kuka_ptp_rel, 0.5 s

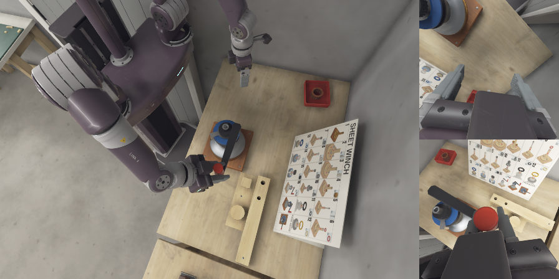R joints 18 18 25 108 -100 -42 41, 489 -176 322, 45 54 -71, 78 -63 2, 31. L joints 1 3 31 118 1 29 -140, 343 192 281, -1 -1 -100, -67 74 0, 92. Torso joints 893. Base. Camera 619 -305 1033, -28 26 -92, 83 54 -11

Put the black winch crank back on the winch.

R: PTP_REL {A1 1.31, A2 -4.60, A3 6.28, A4 6.05, A5 7.14, A6 0.41, A7 -11.48}
R: GRIP(21.4)
L: PTP_REL {A1 0.53, A2 0.02, A3 0.00, A4 -0.02, A5 0.04, A6 0.02, A7 -0.57}
